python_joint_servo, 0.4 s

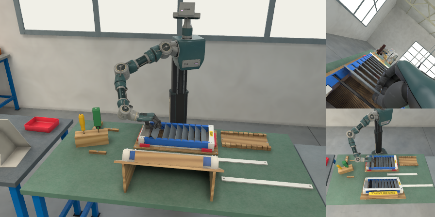R joints 37 69 -64 69 -21 71 64, 460 -324 78, 14 52 -84, 19 82 54, 0, tips 15 31 125, 21 43 118, 5 42 113, -13 68 122, -28 70 109. Torso joints 800. Base. Camera 1923 -677 926, -87 23 -43, 26 97 0
arm.servo_j([0.640, 1.211, -1.117, 1.201, -0.363, 1.234, 1.118])
arm.gripper.move(0.000)
arm.move_thumb(0.015, 0.031, 0.125)
arm.move_index(0.021, 0.043, 0.118)
arm.move_middle(0.005, 0.042, 0.113)
arm.move_ring(-0.013, 0.068, 0.122)
arm.move_little(-0.028, 0.070, 0.109)
torso.move(0.800)
base.move(0.000, 0.000, 0.000)

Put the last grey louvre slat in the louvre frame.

arm.servo_j([0.635, 1.164, -1.123, 1.183, -0.377, 1.205, 1.109])
arm.move_thumb(0.017, 0.049, 0.119)
arm.move_index(0.020, 0.038, 0.115)
arm.move_middle(0.005, 0.035, 0.108)
